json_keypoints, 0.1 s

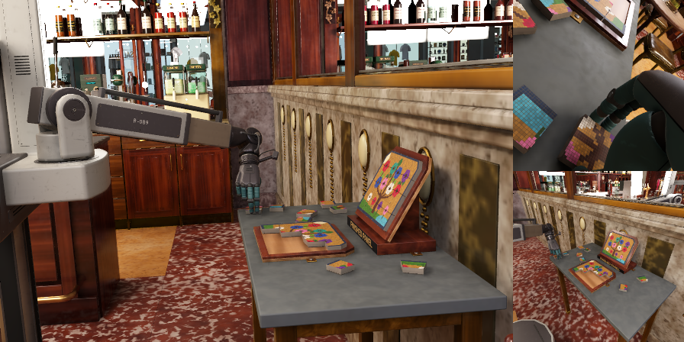R 571 177 20, 0 1 -100, -20 -98 -1, 46, tips 15 15 122, 23 76 123, 6 76 123, -8 29 70, -16 30 61. Base. Camera 312 -1484 410, 16 97 -16, 98 -17 -4
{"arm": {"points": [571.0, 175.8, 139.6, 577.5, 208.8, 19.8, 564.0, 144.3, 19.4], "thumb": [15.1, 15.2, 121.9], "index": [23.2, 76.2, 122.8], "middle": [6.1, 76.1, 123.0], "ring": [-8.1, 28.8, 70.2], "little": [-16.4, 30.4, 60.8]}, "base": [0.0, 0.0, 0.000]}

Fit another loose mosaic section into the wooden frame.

{"arm": {"points": [571.3, 173.5, 153.7, 576.3, 199.4, 33.8, 565.8, 149.3, 33.5], "thumb": [16.0, 33.5, 118.1], "index": [22.4, 66.7, 121.8], "middle": [5.9, 65.5, 120.7], "ring": [-8.1, 28.0, 66.6], "little": [-15.7, 30.5, 59.6]}, "base": [0.0, 0.2, 0.000]}
